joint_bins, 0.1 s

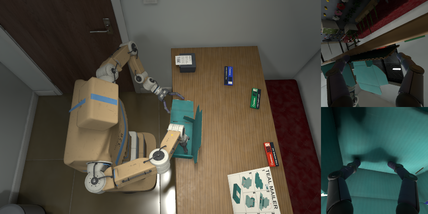R joints 92 -13 -115 61 -63 0 72, 463 -12 21, 23 3 -97, -9 100 1, 66, tips 0 -43 146, 0 40 146. L joints 39 65 -100 108 34 -6 -50, 419 254 19, 77 -53 -36, 62 75 24, 117, tips 0 64 146, 0 -70 145. Torso joints 464. Base. Camera 337 -390 1501, -2 39 -92, 100 -1 -3

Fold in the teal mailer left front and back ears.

127 127 127 126 128 129 127 138 128 128 128 128 128 128 125 130 126 129 131 131 122 233 128 128 128 128 129 128 128 128 128 128
